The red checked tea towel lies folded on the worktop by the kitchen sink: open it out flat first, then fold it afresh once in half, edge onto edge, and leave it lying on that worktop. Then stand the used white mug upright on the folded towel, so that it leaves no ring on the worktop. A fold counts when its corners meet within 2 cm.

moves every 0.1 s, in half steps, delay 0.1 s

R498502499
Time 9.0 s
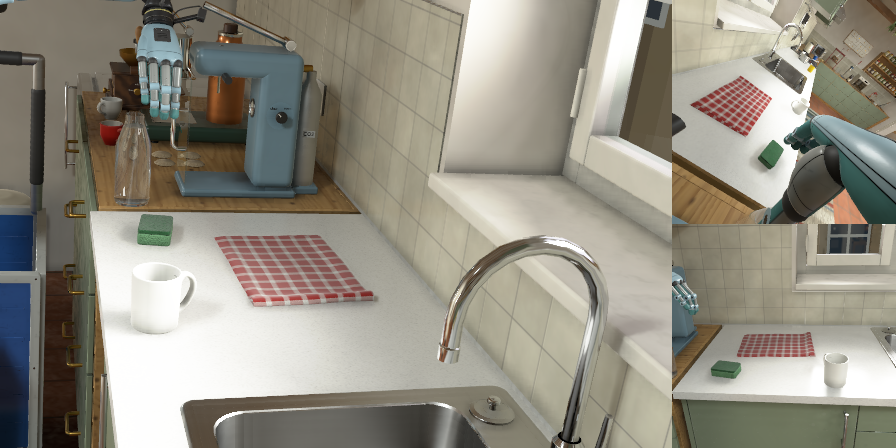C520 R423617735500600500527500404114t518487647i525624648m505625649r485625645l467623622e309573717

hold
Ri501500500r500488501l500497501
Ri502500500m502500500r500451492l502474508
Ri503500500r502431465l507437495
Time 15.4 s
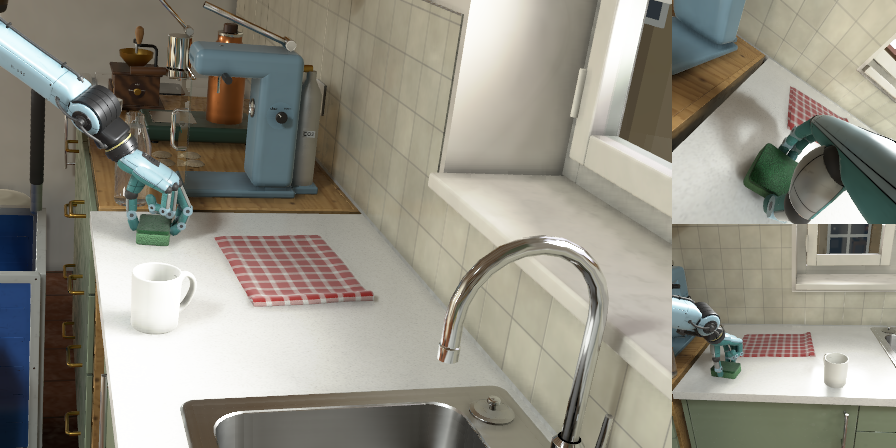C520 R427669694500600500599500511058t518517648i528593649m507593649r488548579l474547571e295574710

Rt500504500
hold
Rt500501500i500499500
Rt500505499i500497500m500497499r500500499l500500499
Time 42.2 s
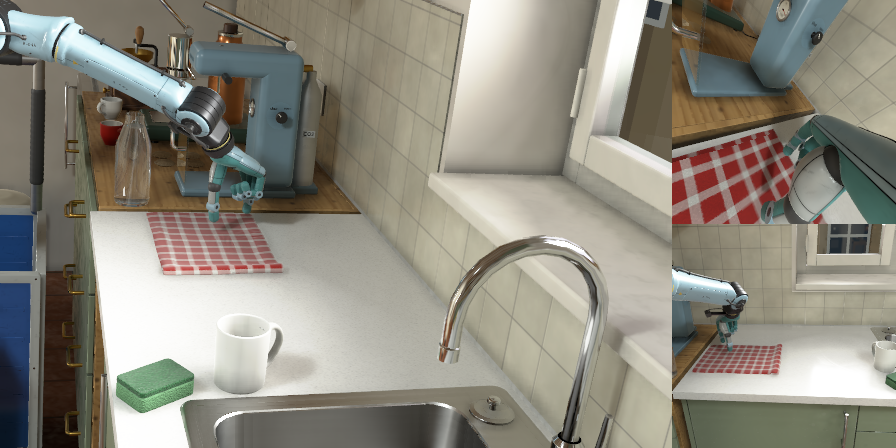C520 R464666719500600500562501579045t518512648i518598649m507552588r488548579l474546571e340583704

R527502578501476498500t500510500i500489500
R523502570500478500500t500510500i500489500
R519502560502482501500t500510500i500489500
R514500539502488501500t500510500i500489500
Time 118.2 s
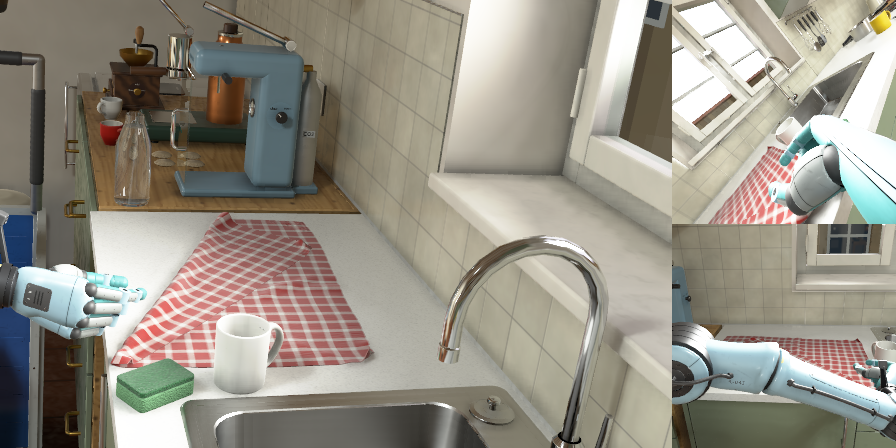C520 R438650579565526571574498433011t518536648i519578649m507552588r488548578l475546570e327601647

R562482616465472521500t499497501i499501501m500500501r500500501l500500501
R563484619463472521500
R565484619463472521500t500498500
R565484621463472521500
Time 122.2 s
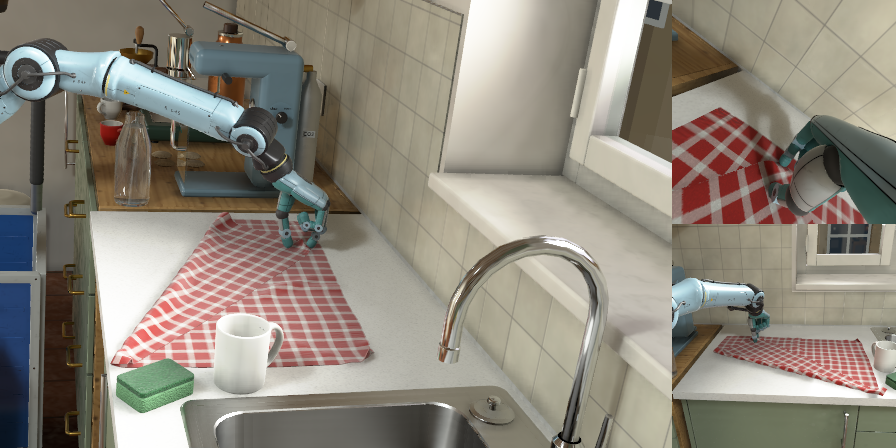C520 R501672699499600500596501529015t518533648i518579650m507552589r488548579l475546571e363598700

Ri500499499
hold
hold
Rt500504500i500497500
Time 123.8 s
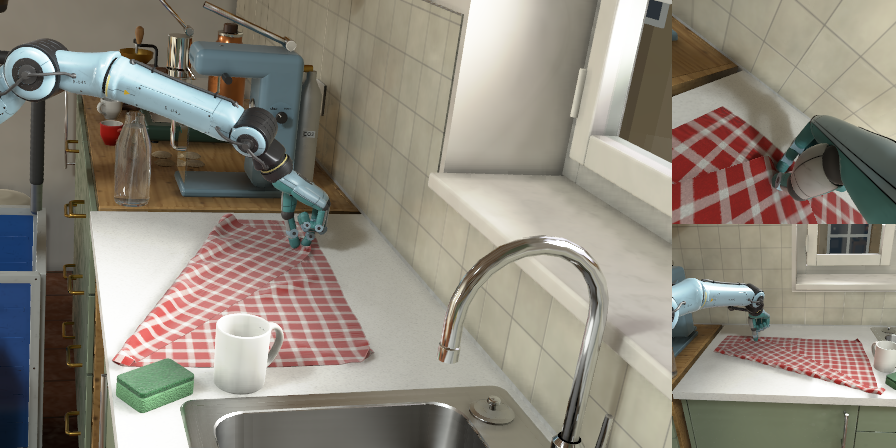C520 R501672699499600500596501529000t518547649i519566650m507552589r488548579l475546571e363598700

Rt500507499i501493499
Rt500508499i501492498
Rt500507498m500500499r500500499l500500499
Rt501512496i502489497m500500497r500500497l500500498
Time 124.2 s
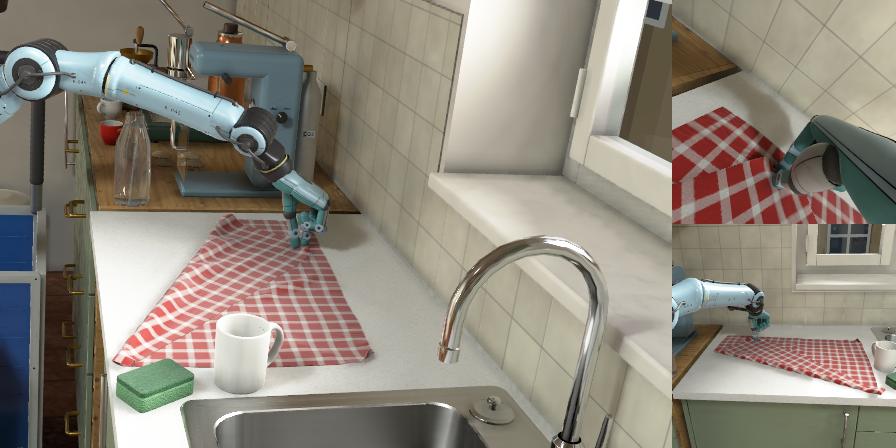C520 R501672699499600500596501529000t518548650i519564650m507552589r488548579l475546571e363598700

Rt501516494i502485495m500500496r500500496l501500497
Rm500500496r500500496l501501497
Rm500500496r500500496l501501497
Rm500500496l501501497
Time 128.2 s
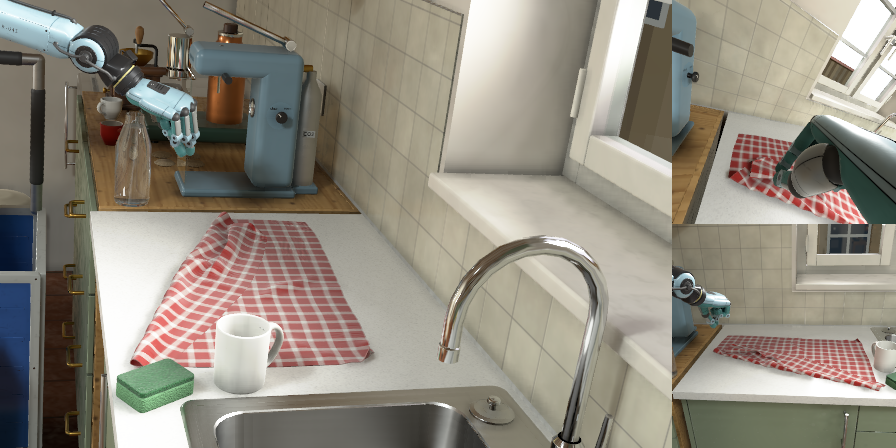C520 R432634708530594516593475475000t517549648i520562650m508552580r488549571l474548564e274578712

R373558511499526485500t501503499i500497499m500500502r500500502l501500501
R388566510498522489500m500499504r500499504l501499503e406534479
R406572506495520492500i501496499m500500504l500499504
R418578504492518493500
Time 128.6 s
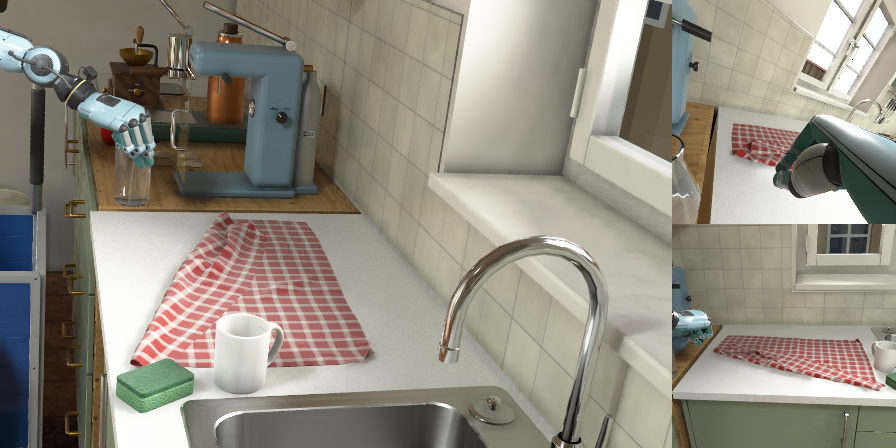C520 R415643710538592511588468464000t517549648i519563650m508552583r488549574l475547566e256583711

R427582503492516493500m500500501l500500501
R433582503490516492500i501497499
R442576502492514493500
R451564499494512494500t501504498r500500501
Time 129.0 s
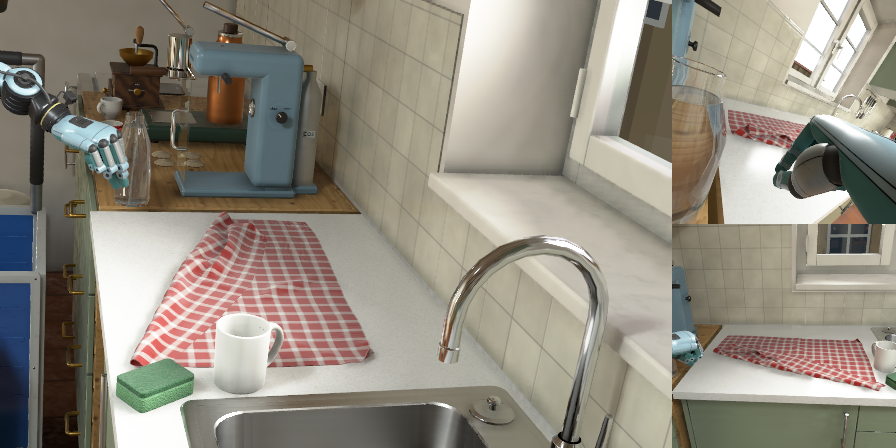C520 R404656710543590503582462458000t517549648i520563650m508552584r488549575l474547568e244593705

R468542499t501504498i500496499r499500500
Rt501504498i500495498m500500499r500500499l501500499
Rm500500498r500500498l501500498
Rm500500498
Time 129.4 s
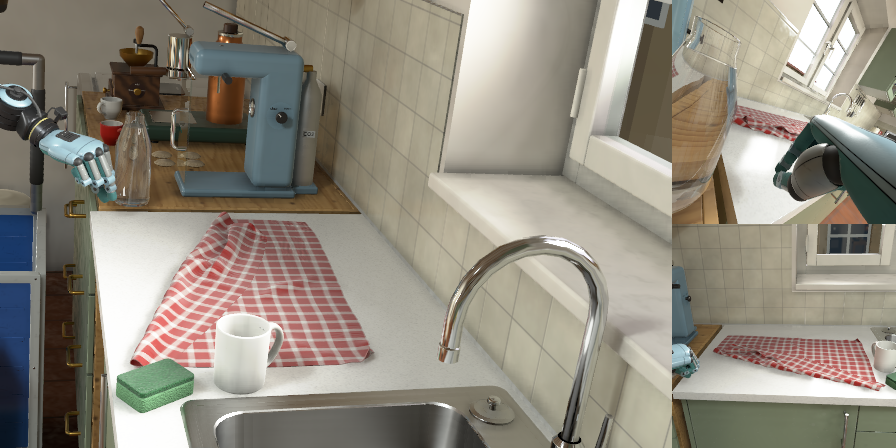C520 R399662710545589499580459455000t517549648i520562649m508552583r488549574l475547567e239601700

Ri501496499m500500498r500501498
Ri501496499
R509496499499496504500t501501499i501499499
R529488498499486508500t501491500i499509501m500500503r500500502l500500502
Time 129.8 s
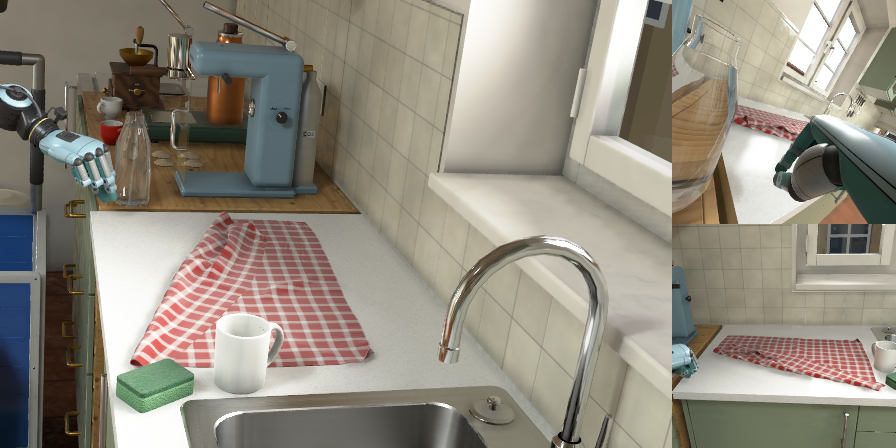C520 R399662710545589499580460455000t517548647i520563650m508552582r488549572l475547566e240601700

R549480499498478512500t501480500i498520501m500500506r500498504
R561474497499474515500t500478500i498522500m500500506r500498504
R567470497499472515500m500500503r500499503l500500502e608412541
R567470497500474513500t500494500i499506499r500500502l500500502e612418532
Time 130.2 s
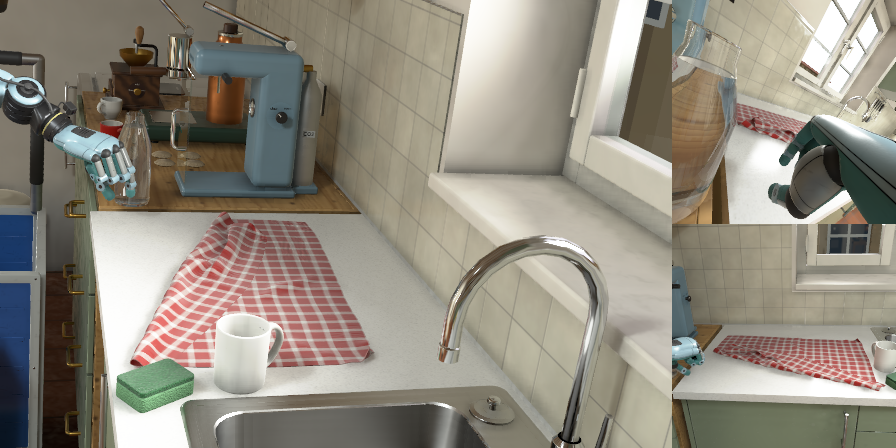C520 R407659711537593504588466467024t517527647i518585650m508552588r489547577l475547568e250588708

R563474495500474513500r500501502l500500502e611432523
R562478495500476511500t500500501e609442516
R562480495500476513500l501499501e609454510
R571482498498470512500t500501500
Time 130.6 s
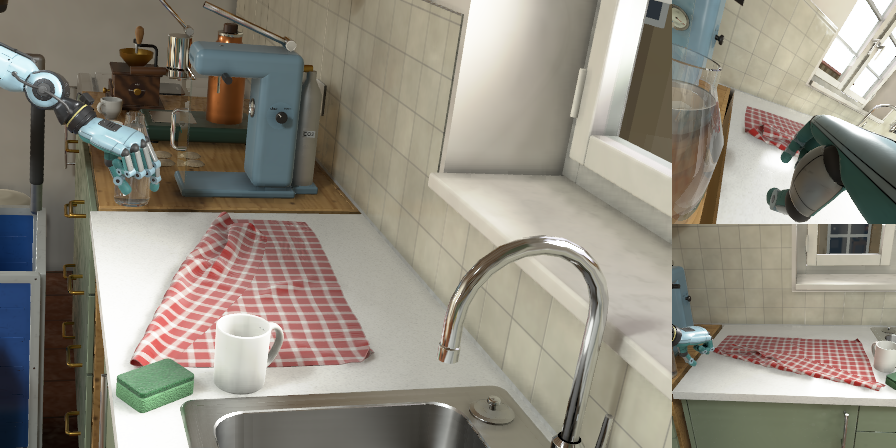C520 R416655711530595508593472478026t518525648i518586649m508552588r489548579l474547570e260581711

R581484500493464512500
R593488502491458512500
R599494504490456511500
R600500505490456511500
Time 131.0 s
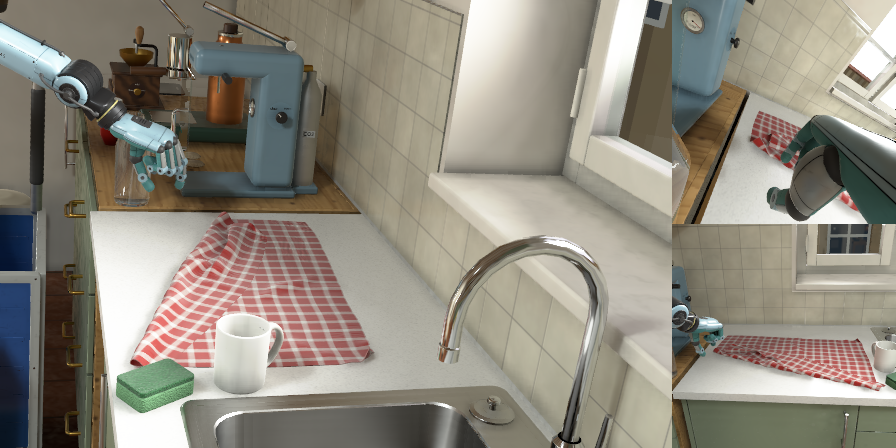C520 R430653711521597509598479497025t518526648i518586649m508552588r489548579l475546571e277576712

R602502507490456511500
R602504507489456513500
R602504507487456512500
R600506506487456512500
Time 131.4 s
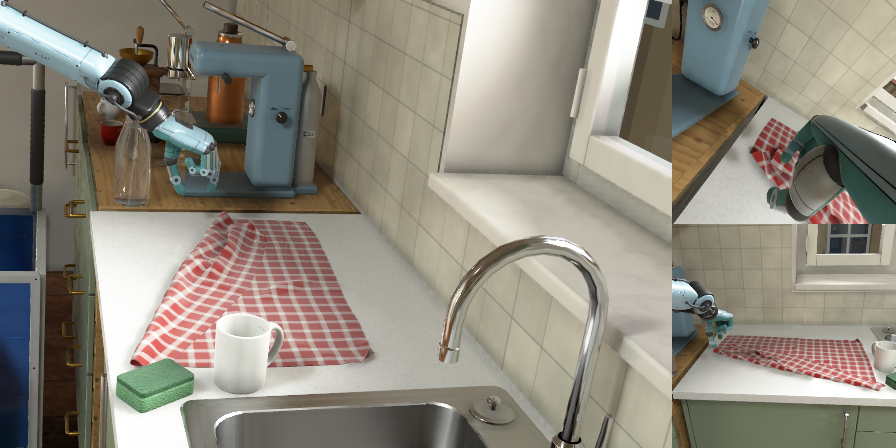C520 R446653712511599507597487523025t518526648i518586649m508552588r489548579l475546571e299576709

R600510506490456511500
R600522505490456509500
R601538503492456510500
R587546502495462507500
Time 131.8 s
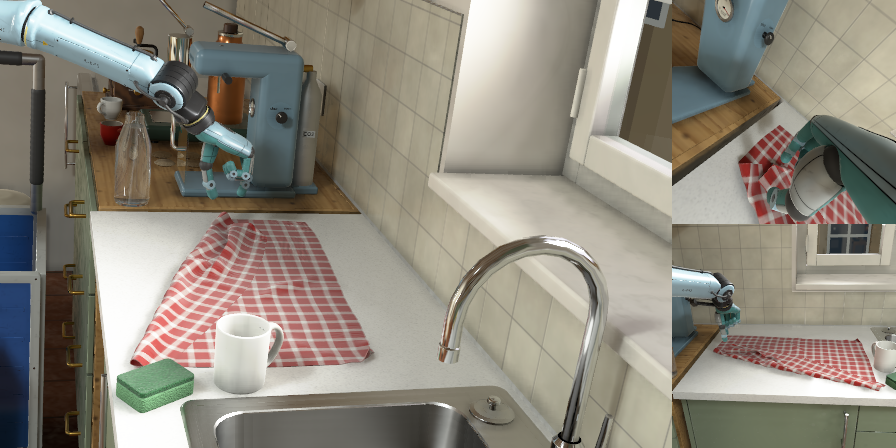C520 R464655713503600501587497550025t518526648i518586649m508552588r489548579l475546571e328580706

R568544501496470505500
R540530500499482502500
hold
hold
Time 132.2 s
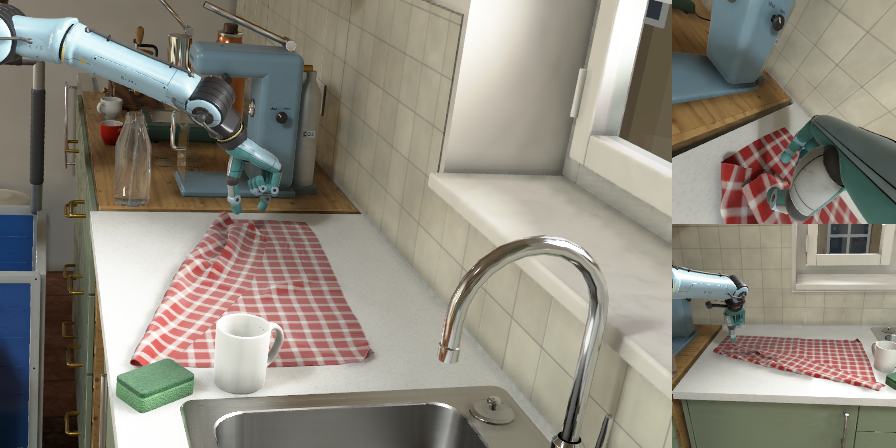C520 R473661713500600500579500561025t518526648i518586649m508552588r489548579l475546571e341585704

hold
hold
R504522495500496500500
R509540493500494500500
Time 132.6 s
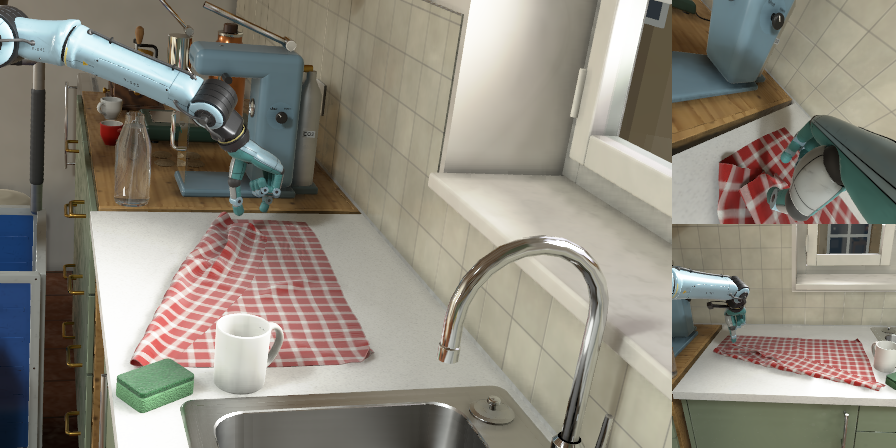C520 R474661713500600500579500561025t518526648i518586649m508552588r489548579l475546571e342586704

R511550493500492500500
R508544496
R503534497
R499530497
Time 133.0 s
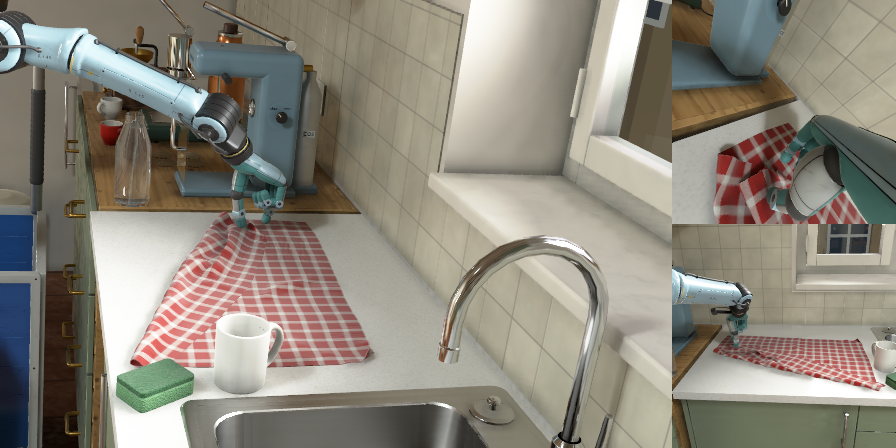C520 R476669712500600500577500564025t518526648i518586649m508552588r489548579l475546571e346588703

hold
hold
R498502499i500499500
hold
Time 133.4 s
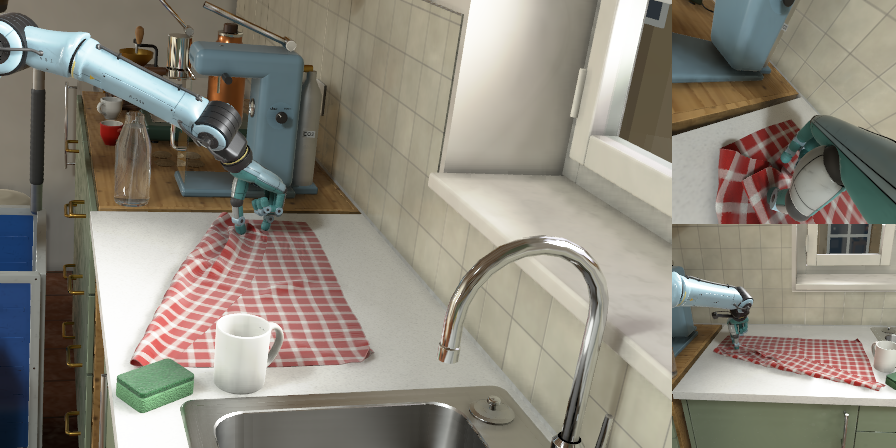C520 R476671712500600500577500564025t518526648i518586649m508552588r489548579l475546571e347588703

hold
Ri500499500
hold
hold
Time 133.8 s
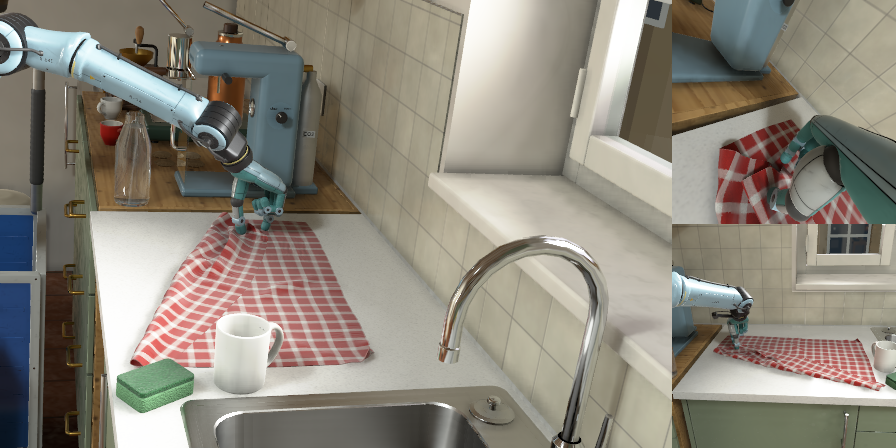C520 R476671712500600500577500564025t518526648i518585649m508552588r489548579l475546571e347588703

hold
hold
hold
hold
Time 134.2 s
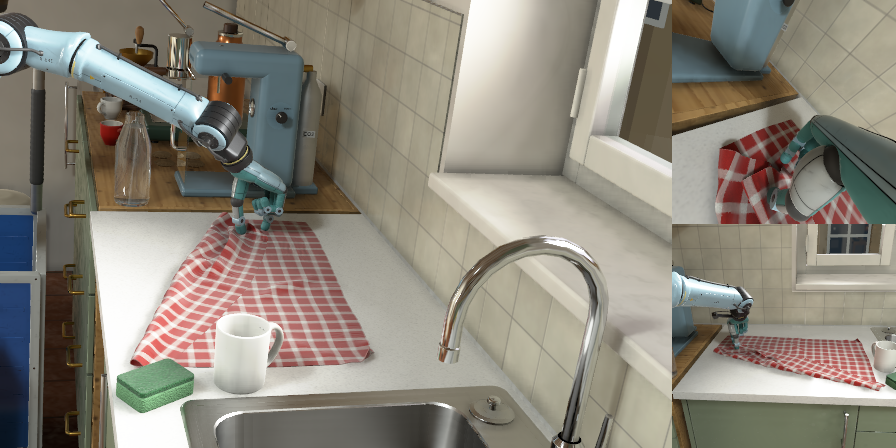C520 R476671712500600500577500564025t518526648i518585649m508552588r489548579l475546571e347588703

hold
hold
hold
hold
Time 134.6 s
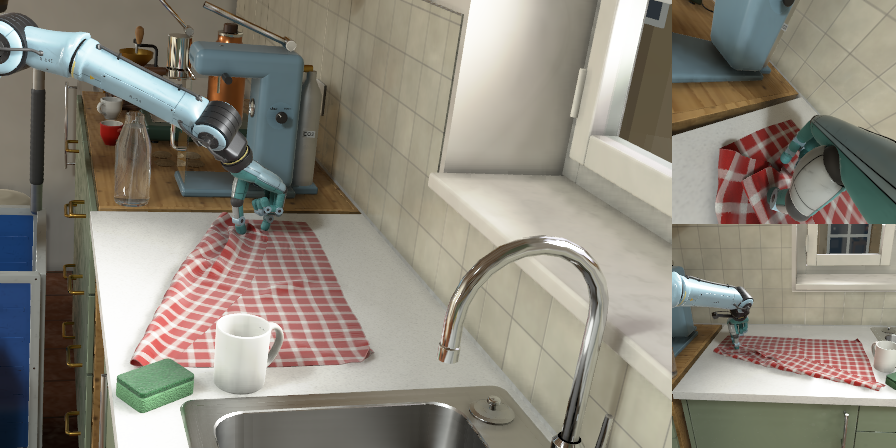C520 R476671712500600500577500564025t518526648i518585649m508552588r489548579l475546571e347588703

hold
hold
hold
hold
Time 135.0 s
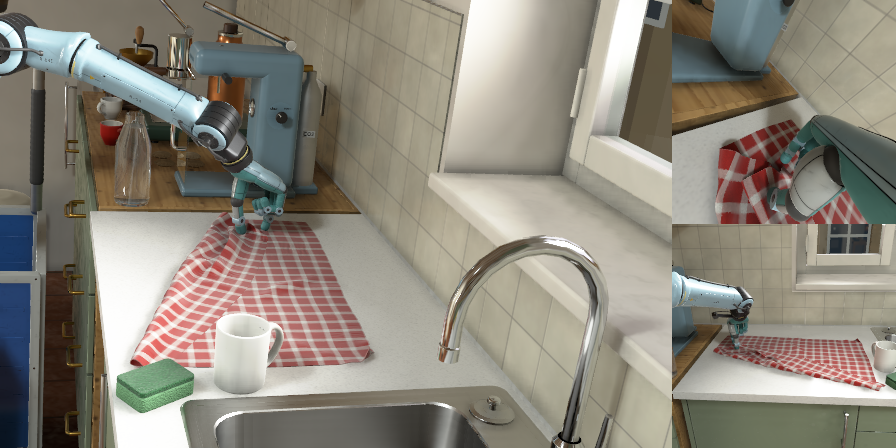C520 R476671712500600500577500564025t518526648i518585649m508552588r489548579l475546571e347588703

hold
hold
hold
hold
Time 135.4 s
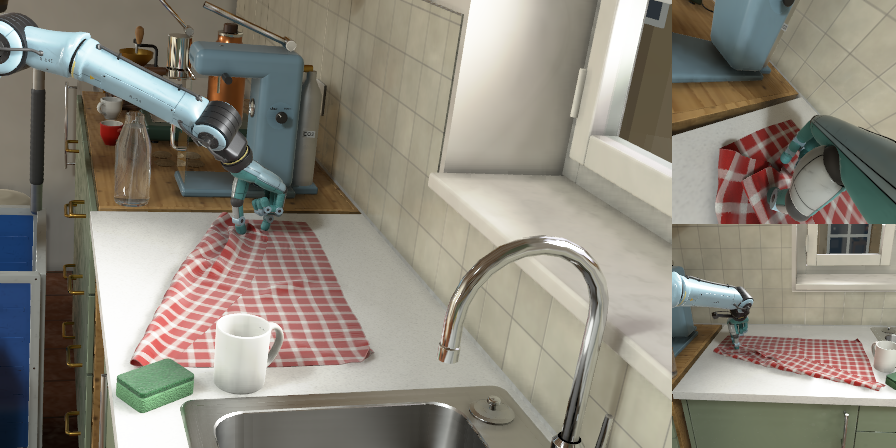C520 R476671712500600500577500564025t518526648i518585649m508552588r489548579l475546571e347588703

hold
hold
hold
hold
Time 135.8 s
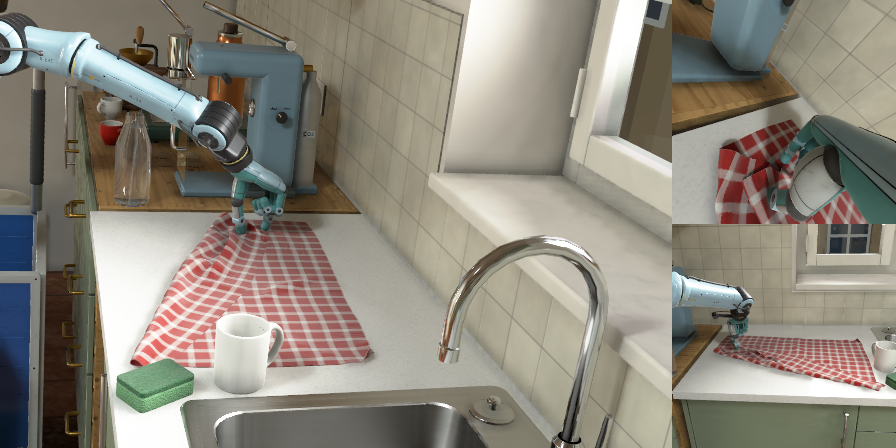C520 R476671712500600500577500564025t518526648i518585649m508552588r489548579l475546571e347588703

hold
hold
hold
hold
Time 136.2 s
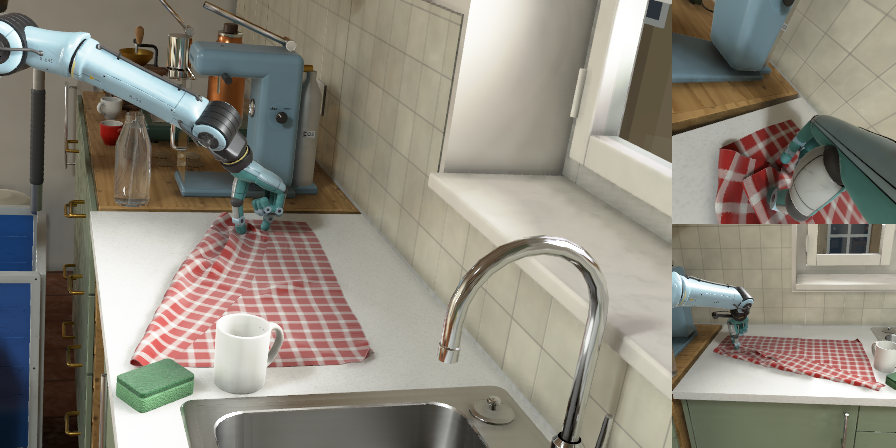C520 R476671712500600500577500564025t518526648i518585649m508552588r489548579l475546571e347588703

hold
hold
R498502499t500501500i500497500
R498504499t500504500i500495500
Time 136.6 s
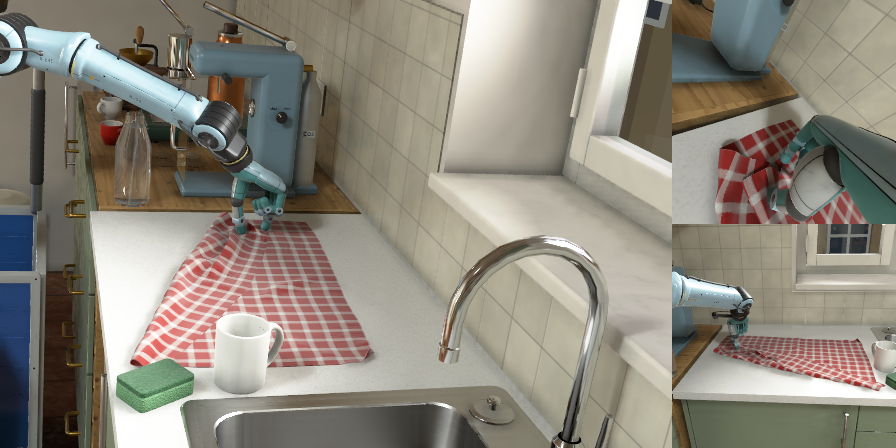C520 R476671712500600500577500564024t518526648i518584649m508552588r489548579l475546571e347588703

Ri500495500
Rt500504500i500494500
Rt500504500i500494500
Ri500494500
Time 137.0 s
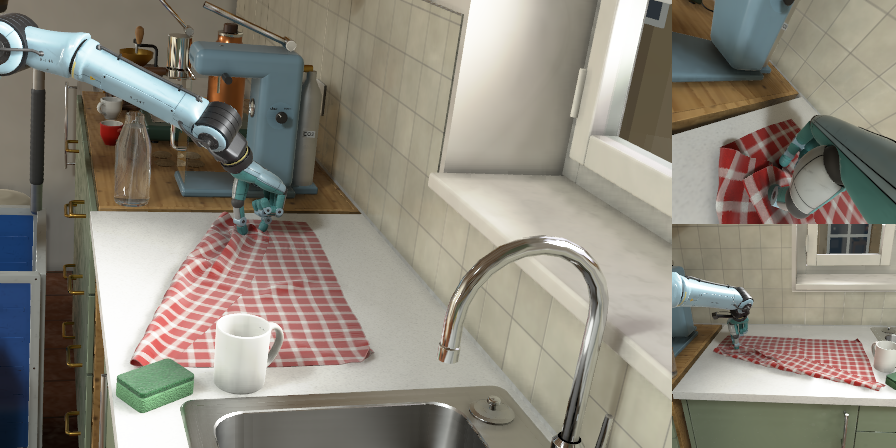C520 R476672712500600500577500564017t518530648i518578649m508552588r489548579l475546571e347588703

Rt500504500i500494500
Rt500504500i500494500
Rt501504500i501494500
Rt500504500i501494500
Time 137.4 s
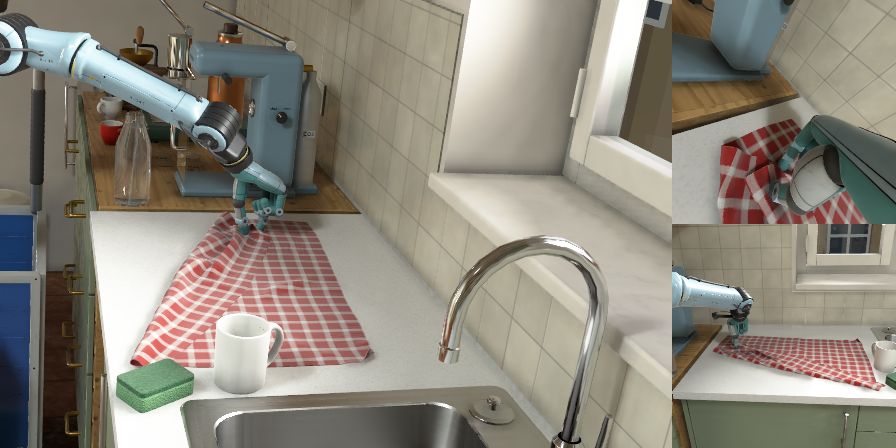C520 R476672712500600500577500564008t518535648i519570650m508552588r489548579l475546571e347588703

Rt500504500i501494500
Rt500505500i501494500
Rt500505500i501494499
Rt500505500i501493498
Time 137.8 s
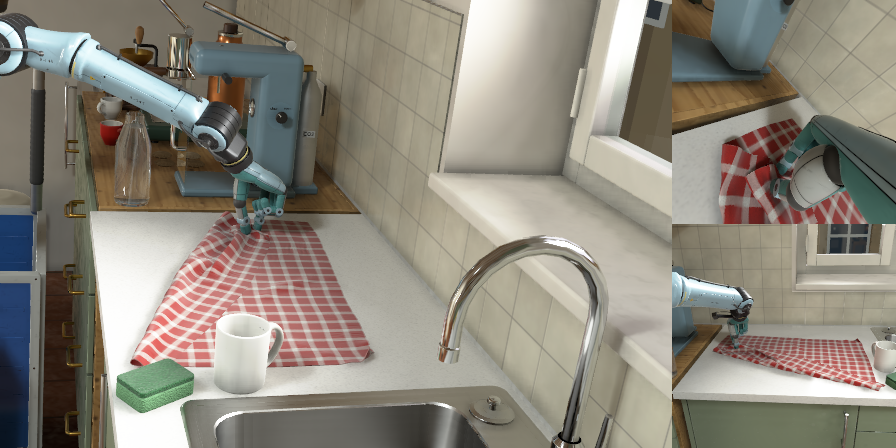C520 R476672712500600500577500564000t518540648i520562650m508552588r489548579l475546571e347588703

Rt500505500
Rt500506500
Rt500507499
Rt501505499i500499500
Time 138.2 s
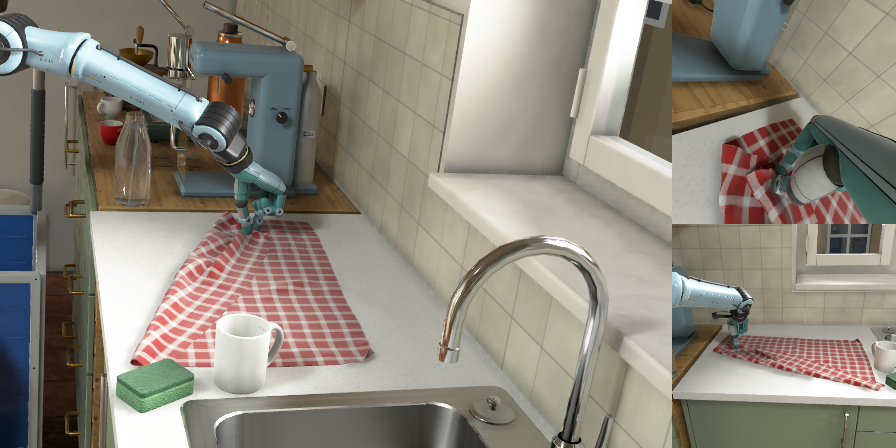C520 R476672712500600500577500564000t517542649i520561649m508552588r489548579l475546571e347588703

Rt501508497i501494498m500500499r500500498l500500499
Rt501512496i501489496m500500496r500500496l500500497
Rt502514496i502488496l501500497
Rm500500496r500500496l501501497
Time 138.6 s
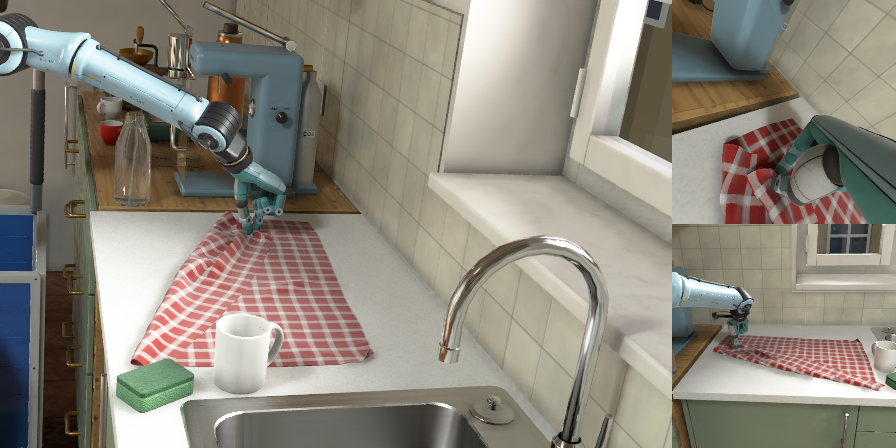C520 R476672712500600500577500564000t517543648i520561649m508552584r489548575l475546568e347588703

Rm500500496r499500497l501501497
Rt501515496i502488496m500500496r499500497l500500497
R494486500m500500496r500501497l500500497
R490462498m500500496r500501497l500501497
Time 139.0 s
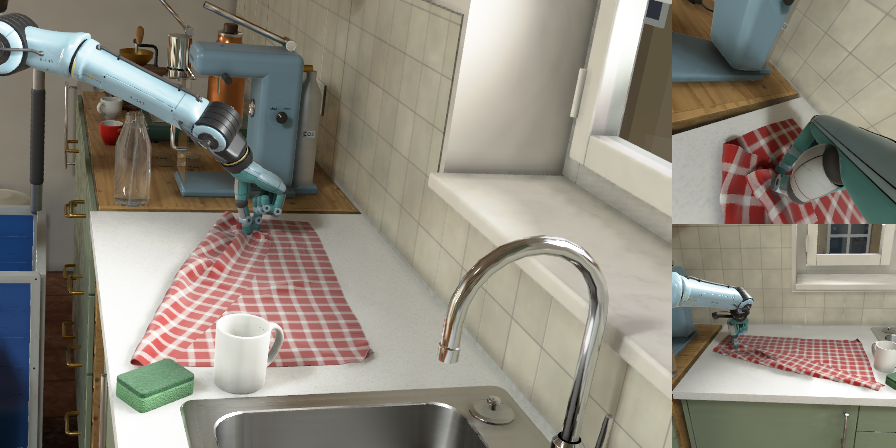C520 R476671712500600500577500564000t518543649i520561649m508552579r488548571l475547565e347588703

R486442497t501516495i502487495r500501497l500501497
R487434495m500501497r500501497
R489450496l500501498
R492470497m500501498r499501498
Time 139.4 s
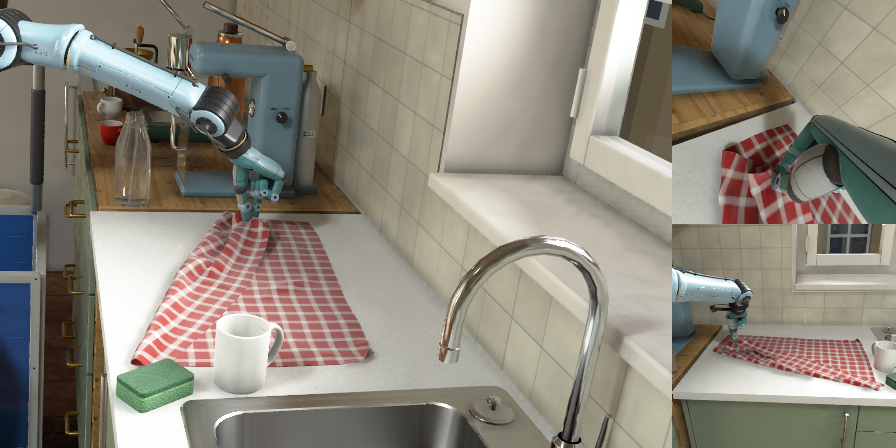C520 R474662712500600500577500564000t518544649i521562650m508553575r488549568l474548561e343586703

Rm500501499r499502499l500501499
Rl500501500
Rr500501499
hold
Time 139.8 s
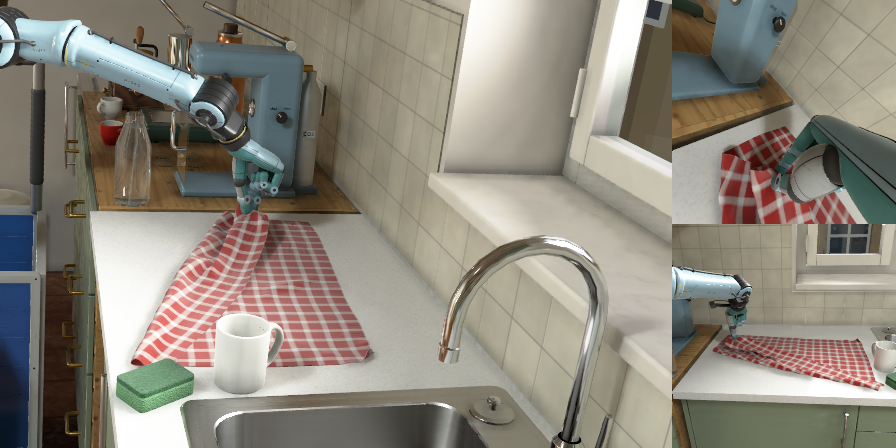C520 R474660712500600500577500564000t518544649i521562650m508554574r488551567l474550561e343586703

R496496499500502500500
R491474497502510501500
R486448493504518499500
R480424491507526498500
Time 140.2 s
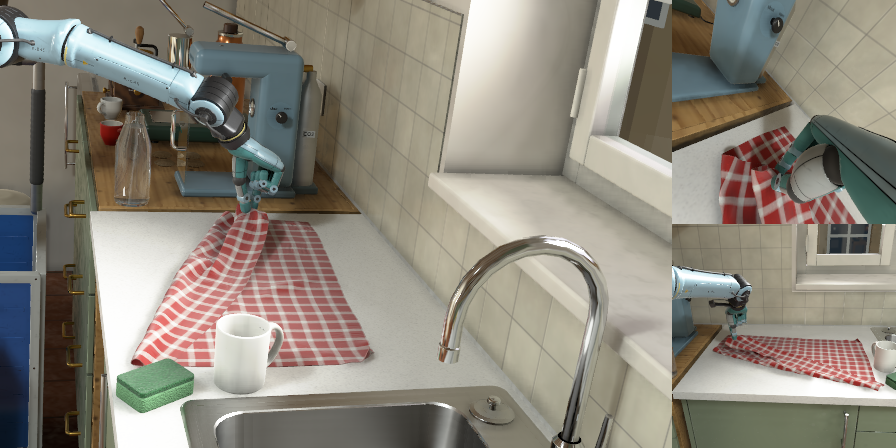C520 R473657711500600501579500561000t518544649i521562650m508554574r488551567l474550561e341585703

R474414489509532499500
R465414490509536499500
R459418489509538499500
R452428491510540497500
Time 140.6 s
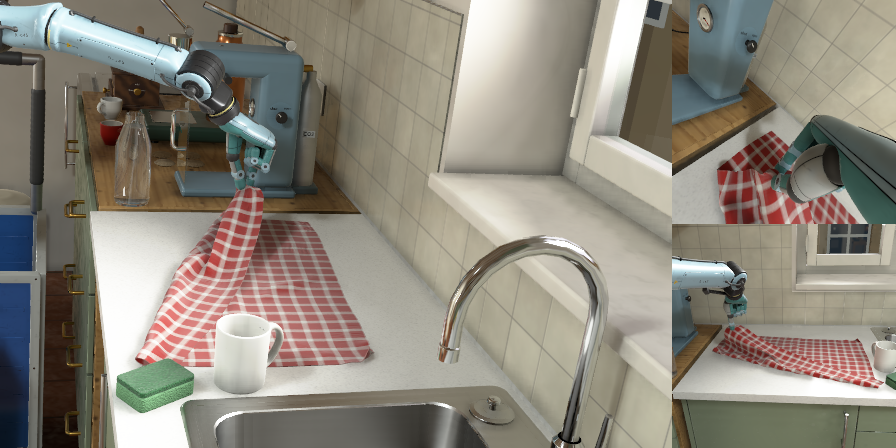C520 R468643710501600506589496545000t518544649i521562650m508554574r488551567l474550561e332581704

R447436494511540498500
R438444495512542496500
R434446495512542496500
R432448494512542496500
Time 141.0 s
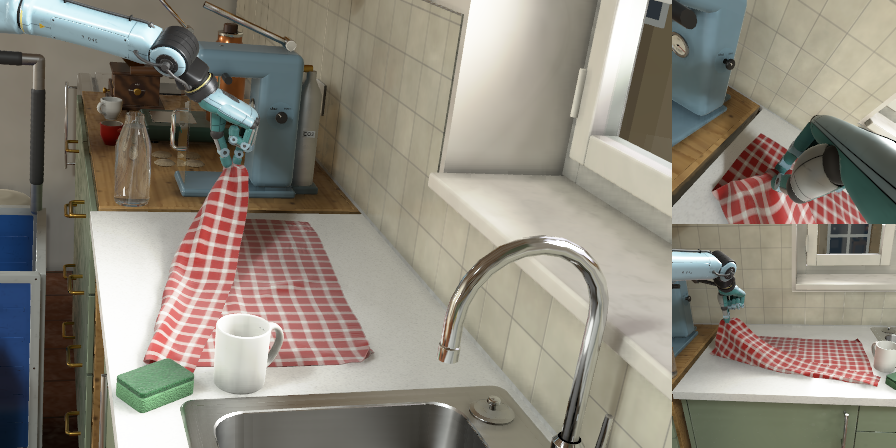C520 R460633709505599512597492522000t518544649i521562650m508554574r488551567l474550561e317576706

R434450495510542495500
R442458496510536497500
R452466497508530496500
R468480499504518499500
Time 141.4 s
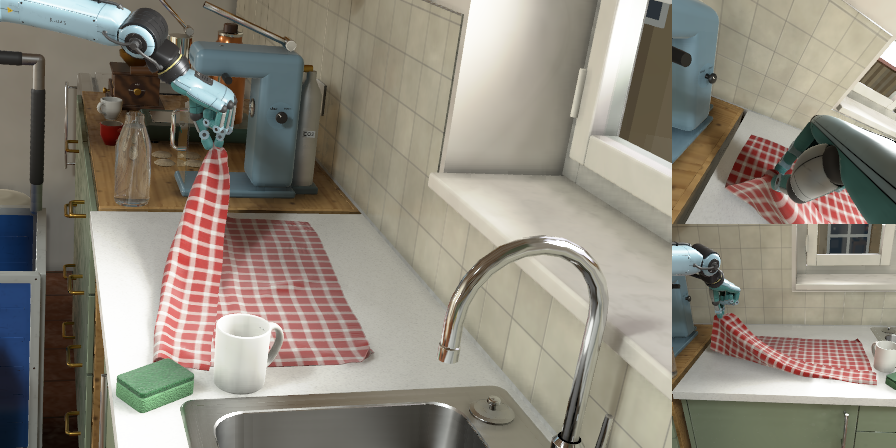C520 R451626709510598516599490500000t518544649i521562650m508554574r488551567l474550561e303574709

hold
hold
hold
R496500499500500500500
